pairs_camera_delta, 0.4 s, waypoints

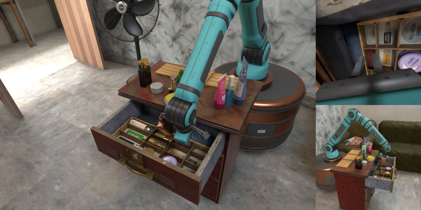R 127 144 841, 24 55 80, -40 81 -43, 24. Camera 1152, -8 -80 -59

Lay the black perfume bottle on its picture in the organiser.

position x=-16 y=-74 z=-40 rotation rx=-4.0 ry=+4.3 rz=-1.7
